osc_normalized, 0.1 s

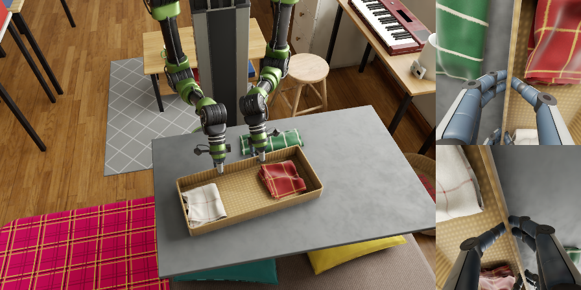R 531 -109 52, 0 0 -100, -100 2 0, 1, tips 0 -9 145, 12 8 146, -12 11 147. L 507 45 51, 0 1 -100, 99 16 0, 1, tips 0 9 145, 12 -8 147, -12 -9 146. Base. Camera 1277 -170 1115, -63 5 -78, 15 99 -5

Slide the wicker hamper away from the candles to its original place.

[0.044, -0.019, 0.000, 0.000, 0.001, -0.015, 1.00, 0.000, 0.000, 0.000, 0.000, 0.000, 0.000, 0.000, 0.000, 0.000, 0.054, -0.022, 0.000, 0.000, 0.000, -0.015, 1.00, 0.000, 0.000, 0.000, 0.000, 0.000, 0.000, 0.000, 0.000, 0.000, 0.000, 0.000, 0.000]
